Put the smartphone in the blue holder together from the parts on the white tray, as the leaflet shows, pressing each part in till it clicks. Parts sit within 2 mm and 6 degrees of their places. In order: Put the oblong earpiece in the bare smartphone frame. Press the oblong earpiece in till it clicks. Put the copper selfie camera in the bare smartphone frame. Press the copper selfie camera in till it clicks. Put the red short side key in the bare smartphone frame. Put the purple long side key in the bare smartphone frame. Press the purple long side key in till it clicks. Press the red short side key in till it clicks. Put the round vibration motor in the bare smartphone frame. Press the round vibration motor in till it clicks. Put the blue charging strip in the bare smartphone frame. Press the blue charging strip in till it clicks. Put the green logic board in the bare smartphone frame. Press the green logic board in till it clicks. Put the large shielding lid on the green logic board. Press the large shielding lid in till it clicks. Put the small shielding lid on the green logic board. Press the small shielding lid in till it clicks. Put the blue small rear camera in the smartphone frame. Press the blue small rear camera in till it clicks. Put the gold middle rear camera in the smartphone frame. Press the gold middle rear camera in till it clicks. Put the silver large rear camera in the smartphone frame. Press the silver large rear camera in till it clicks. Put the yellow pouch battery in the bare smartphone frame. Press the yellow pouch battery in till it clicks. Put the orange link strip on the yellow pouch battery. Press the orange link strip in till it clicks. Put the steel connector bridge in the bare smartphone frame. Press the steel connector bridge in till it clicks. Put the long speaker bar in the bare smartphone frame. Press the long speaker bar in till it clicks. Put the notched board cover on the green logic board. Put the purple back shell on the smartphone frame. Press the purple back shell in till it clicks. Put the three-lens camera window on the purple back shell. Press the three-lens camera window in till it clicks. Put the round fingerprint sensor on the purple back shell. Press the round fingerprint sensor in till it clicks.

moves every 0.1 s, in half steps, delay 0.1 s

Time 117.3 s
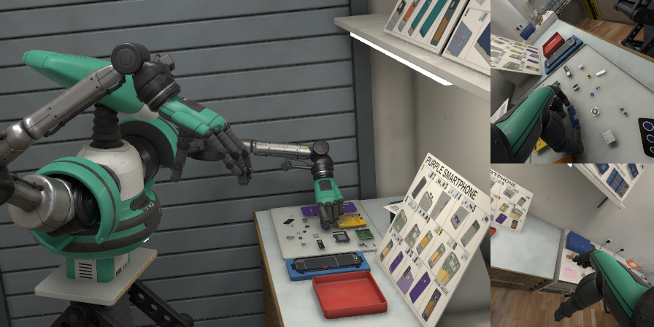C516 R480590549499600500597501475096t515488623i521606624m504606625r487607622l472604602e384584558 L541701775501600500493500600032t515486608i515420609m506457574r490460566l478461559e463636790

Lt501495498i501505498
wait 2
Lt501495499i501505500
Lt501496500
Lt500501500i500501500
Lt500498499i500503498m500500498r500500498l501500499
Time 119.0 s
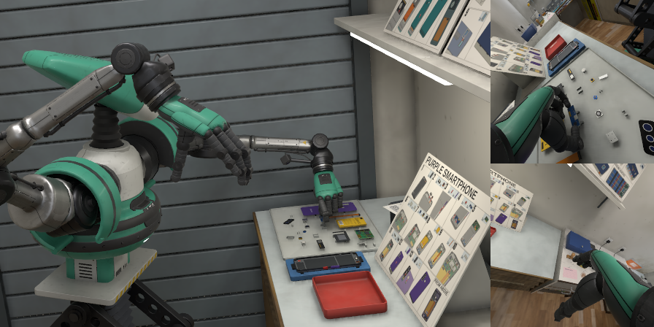C516 R480590549499600500597501475096t515488623i521606624m504606625r487607622l472604602e384584558 L541696775501600500494500600025t516481607i517426608m506456566r490459558l479460553e462634791

hold
hold
L495482482
L488464459
L478462429
L472474406499500501500
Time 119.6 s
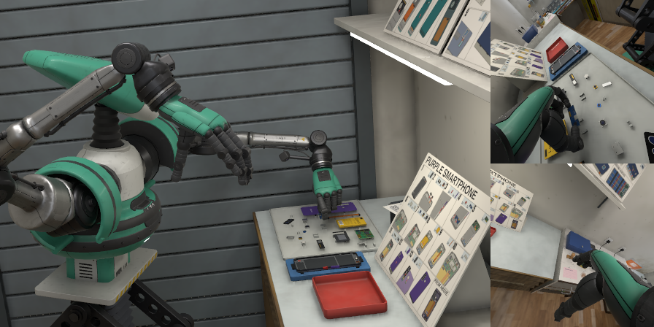C516 R480590549499600500597501476096t515488623i521606624m504606625r487607622l472604602e384584558 L540692770501600501493500600025t516481607i517426608m506455564r490458558l479459552e460632792

L468486392
L469492391
L468496390
L467498391
L468500390
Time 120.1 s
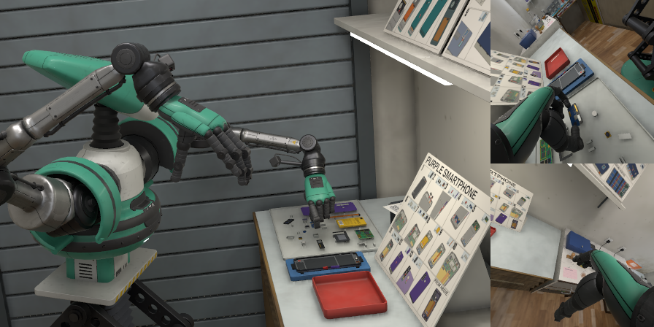C516 R480590549499600500597501475096t515488623i521606624m504606625r487607622l472604602e384584558 L532689743500600500493500600025t516481607i517426608m506455564r490458558l479459552e457626794

L468500390
L469502391
L469506391497500500500
L471512395
L473518405e529538477
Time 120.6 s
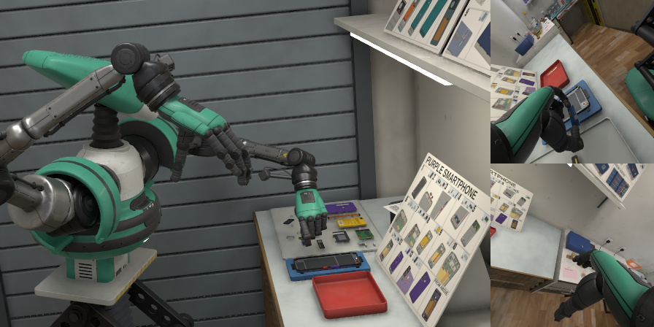C516 R480590549499600500597501475096t515488623i521606624m504606625r487607622l472604602e384584558 L524690715500600500493500600025t516481607i517426608m506455564r490458558l479459552e460633792

L481526432
L488528457
L495522482
hold
hold
